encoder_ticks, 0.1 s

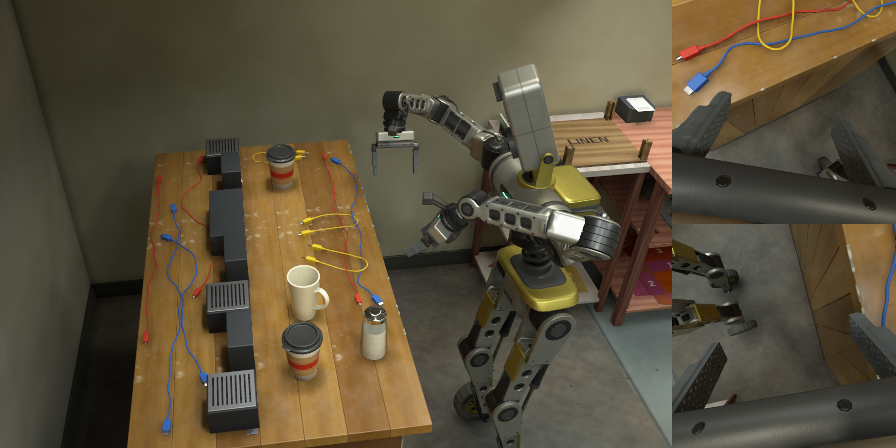R joints 88 77 -58 114 -62 99 -37, 352 -277 1183, 6 39 -92, 99 -14 0, 110. L joints 162 45 -139 122 -55 42 14, 416 120 1235, 46 -43 -78, -68 -74 0, 90. Torso joints 476. Base. Camera 958 1471 2411, -18 -77 -61, -97 23 0
3054,2924,1384,3348,1345,3173,1632,110,3892,2564,472,3440,1423,2521,2202,90,476,0,0,2048

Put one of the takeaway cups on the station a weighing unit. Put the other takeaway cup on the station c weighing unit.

3088,2944,1403,3358,1337,3133,1807,110,3941,2661,492,3466,1330,2638,2337,96,475,0,0,2048
